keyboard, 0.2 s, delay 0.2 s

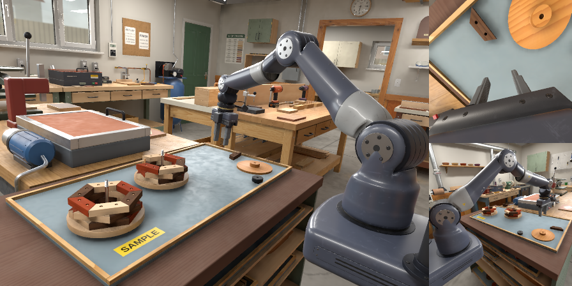R 48 299 1133, -6 100 2, 64 5 -77, 50. Base. Camera 1286, 2 27 96, 100 -7 0

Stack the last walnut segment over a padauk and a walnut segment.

> d24 f21 w30 q8 l1
